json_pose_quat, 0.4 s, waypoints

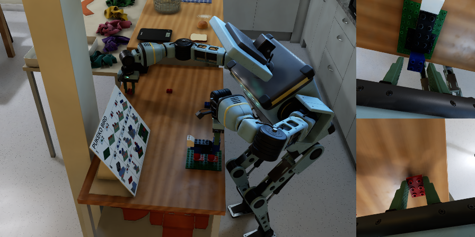R 619 -515 32, -1 -2 -100, 91 -42 0, 31. L 380 109 140, 1 0 -100, -42 -91 -1, 49. Base. Camera 937 1139 1164, -27 -73 -62, -94 33 1
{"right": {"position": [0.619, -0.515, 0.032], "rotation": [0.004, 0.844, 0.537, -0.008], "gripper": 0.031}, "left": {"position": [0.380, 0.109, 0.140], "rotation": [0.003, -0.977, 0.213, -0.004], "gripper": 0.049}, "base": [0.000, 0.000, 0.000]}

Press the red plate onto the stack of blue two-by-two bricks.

{"right": {"position": [0.583, -0.421, 0.091], "rotation": [0.008, 0.902, 0.432, -0.006], "gripper": 0.000}, "left": {"position": [0.380, 0.166, 0.170]}}
